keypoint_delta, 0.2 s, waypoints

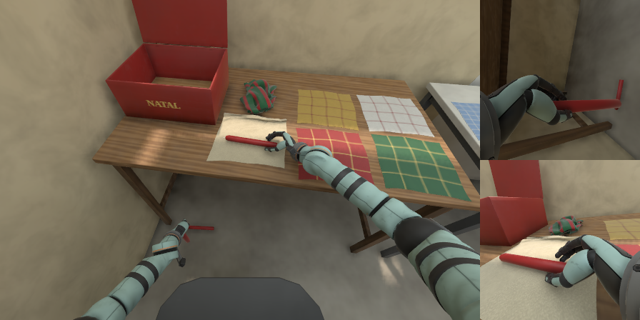R 107 544 489, -80 55 24, 20 -13 97, 35, tips 13 16 104, 18 63 105, 4 63 105. L -258 850 265, -39 89 23, -48 2 -88, 17, tips 13 -23 104, 17 -53 105, 3 -52 105. Base. Head 0 46. Camera 1363, 0 80 60, 100 0 0

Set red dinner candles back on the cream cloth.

R500501503501500505500501496t500500500i500500500m500500500 L500500500507499513493500487t502485496i499511496m500504498 B500500500
